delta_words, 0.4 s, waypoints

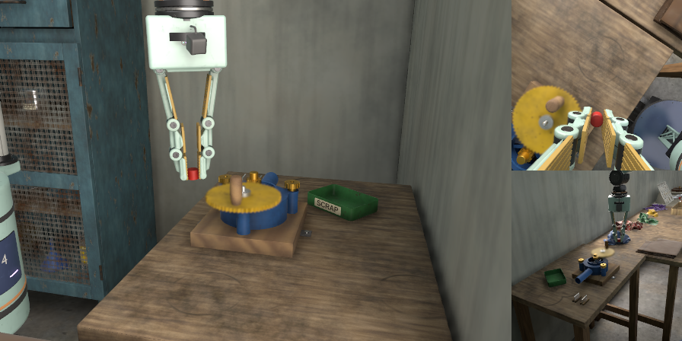R -107 223 749, 1 100 1, -98 1 -21, 18. Base. Camera 407, 0 30 95, 100 -1 0

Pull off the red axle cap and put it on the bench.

R left 31 down 92 near 22 tipnear 1 tipleft 1 close 18 B500500500
